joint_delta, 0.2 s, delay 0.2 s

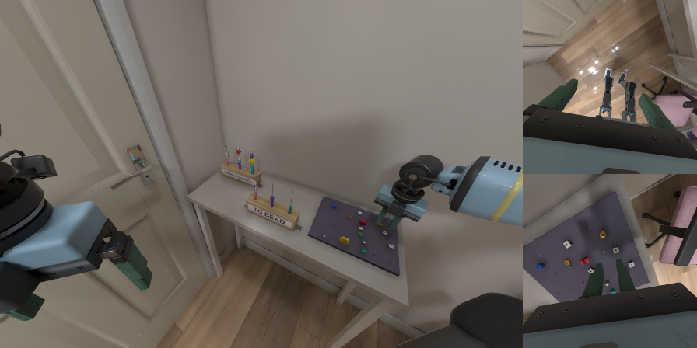R joints 107 81 -92 100 -93 80 -102, 439 -503 874, 1 0 -100, -85 -53 -1, 23. L joints 154 44 -99 130 122 -87 83, 329 159 1097, 0 0 -100, 0 -100 0, 110. Torso joints 417. Base. Camera 193 -22 1339, 78 -20 -60, -25 -97 0

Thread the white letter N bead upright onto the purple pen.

R476509491481499471478500
